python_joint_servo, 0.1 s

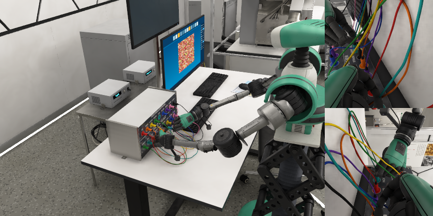R joints 45 18 -64 64 -62 10 53, 619 45 70, 81 20 -55, -5 96 28, 0, tips 17 39 107, 19 52 108, 7 45 65, -10 43 58, -22 41 53. L joints 53 37 -68 57 -51 24 35, 668 201 59, 84 0 -54, 3 100 6, 0, tips 18 -41 104, 19 -52 106, 7 -45 63, -10 -43 56, -22 -42 51. Torso joints 348. Base. Camera -32 1376 1031, 41 -77 -48, -90 -44 -6
right.servo_j([0.789, 0.312, -1.125, 1.111, -1.090, 0.171, 0.920])
right.gripper.move(0.000)
right.move_thumb(0.017, 0.039, 0.107)
right.move_index(0.019, 0.052, 0.108)
right.move_middle(0.007, 0.045, 0.065)
right.move_ring(-0.010, 0.043, 0.058)
right.move_little(-0.022, 0.041, 0.053)
left.servo_j([0.920, 0.638, -1.186, 0.989, -0.886, 0.422, 0.612])
left.gripper.move(0.000)
left.move_thumb(0.018, -0.041, 0.104)
left.move_index(0.019, -0.052, 0.106)
left.move_middle(0.007, -0.045, 0.063)
left.move_ring(-0.010, -0.043, 0.056)
left.move_little(-0.022, -0.042, 0.051)
torso.move(0.348)
base.move(0.000, 0.000, 0.000)

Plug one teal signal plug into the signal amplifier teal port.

right.servo_j([0.782, 0.289, -1.096, 1.075, -1.086, 0.196, 0.891])
right.move_thumb(0.018, 0.044, 0.104)
right.move_index(0.020, 0.047, 0.105)
right.move_middle(0.007, 0.045, 0.064)
right.move_ring(-0.010, 0.042, 0.057)
left.servo_j([0.933, 0.586, -1.163, 0.899, -0.877, 0.455, 0.574])
left.move_thumb(0.023, -0.068, 0.084)
left.move_index(0.026, -0.025, 0.084)
left.move_ring(-0.011, -0.043, 0.057)
